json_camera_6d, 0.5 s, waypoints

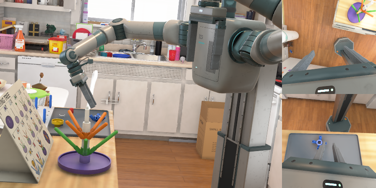R -236 51 2119, 43 89 18, -4 21 -98, 31. L 186 -99 1324, -9 97 22, -42 -23 88, 128. Camera 1519, 9 -97 -22
{"right": {"position": [-0.236, 0.051, 2.119], "rotation": [0.903, -0.411, -0.122, -0.036, 0.212, -0.977], "gripper": 0.031}, "left": {"position": [0.186, -0.099, 1.324], "rotation": [-0.904, 0.016, -0.426, -0.418, -0.234, 0.878], "gripper": 0.128}}

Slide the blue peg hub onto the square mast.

{"right": {"position": [-0.249, 0.073, 2.180], "rotation": [0.906, -0.405, -0.121, -0.034, 0.217, -0.976], "gripper": 0.031}, "left": {"position": [0.186, -0.099, 1.325], "rotation": [-0.904, 0.015, -0.426, -0.418, -0.233, 0.878], "gripper": 0.128}}
